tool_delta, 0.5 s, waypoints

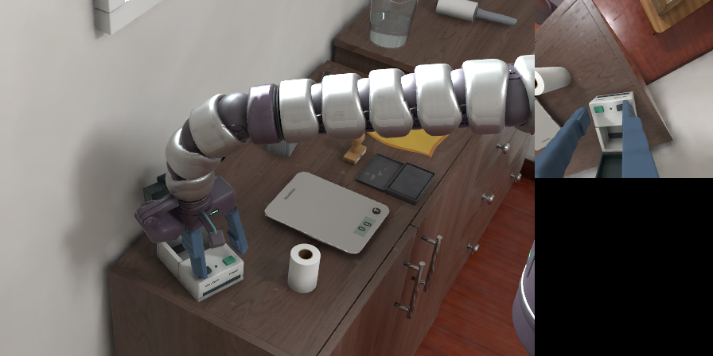R -48 1189 1129, 9 99 10, -79 13 -60, 72. Camera 1257, 4 65 76, 100 -6 0

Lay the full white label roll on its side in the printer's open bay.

R522481480498488503500
